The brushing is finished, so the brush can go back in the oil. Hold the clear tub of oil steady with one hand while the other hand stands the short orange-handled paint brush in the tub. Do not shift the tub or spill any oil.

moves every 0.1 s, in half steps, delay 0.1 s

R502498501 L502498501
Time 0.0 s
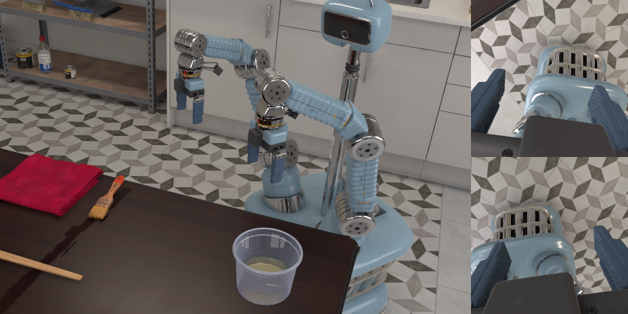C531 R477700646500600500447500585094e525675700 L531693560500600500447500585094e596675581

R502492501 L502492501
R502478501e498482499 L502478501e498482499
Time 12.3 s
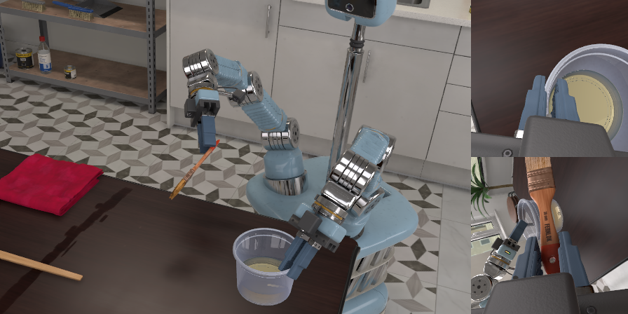C531 R498663533515550414482587547023e519675646 L537687459450574456433500575012e595669556

R548478465492510463500
R547480464491512464500
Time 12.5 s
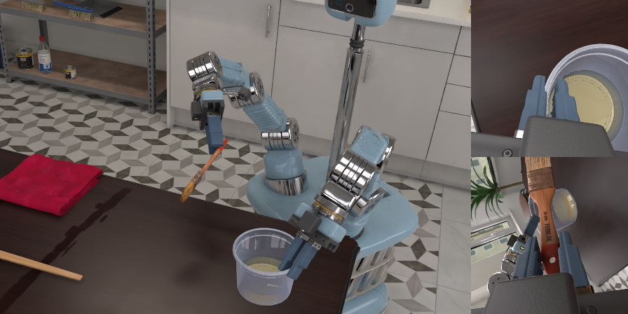C531 R503661530519545413496589545023e521676643 L537687459450574456433500575012e595669556

R547478464489512463500
R547478464490512462500
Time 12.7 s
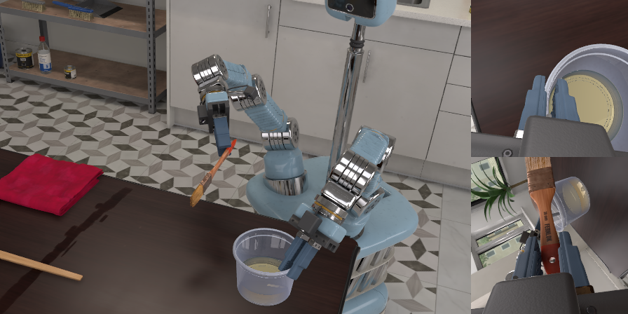C531 R508659526520540411509590542023e522675643 L537687459450574456433500575012e595669556

R544482467490510462500
R548486470491510464500
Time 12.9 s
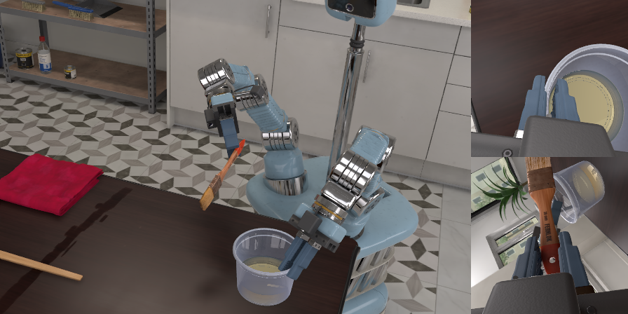C531 R513658522522534409524589539023e524675642 L537687459450574456433500575012e595669556

R550488476491512464500
R552492480492512463500
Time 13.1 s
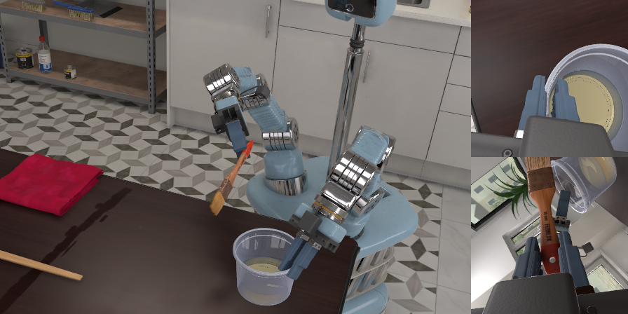C531 R518656518523528407536586535023e525674643 L537687459450574456433500575012e595669556

R554494481490510462500
R554496481490510462500
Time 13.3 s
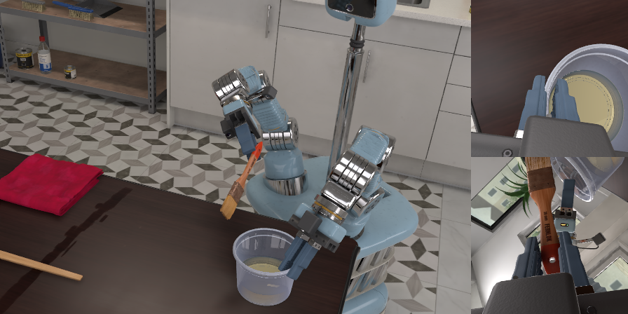C531 R523656516522523405549581531023e526671645 L537687459450574456433500575012e595669556

R554498481492512463500
R553498483492512465500
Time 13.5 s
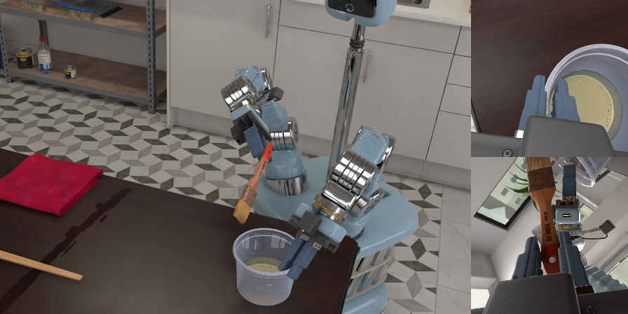C531 R528656514521516404561575526023e528670646 L537687459450574456433500575012e595669556

R547498484491510467500
R534496489494508474500
